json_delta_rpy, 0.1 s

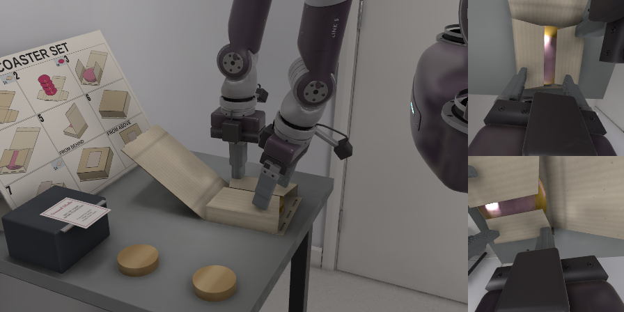R 451 -145 890, -1 1 -100, 100 -2 -1, 0. L 364 -73 901, 28 -10 -95, -19 -98 5, 75. Base. Camera 165 723 1340, 29 -86 -42, -95 -32 0

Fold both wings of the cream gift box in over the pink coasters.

{"right": {"position": {"x": 2.9, "y": 1.7, "z": 11.8}}, "left": {"position": {"x": -0.1, "y": -1.0, "z": 0.0}, "rotation": {"roll": 0.4, "pitch": 0.0, "yaw": 1.3}}}
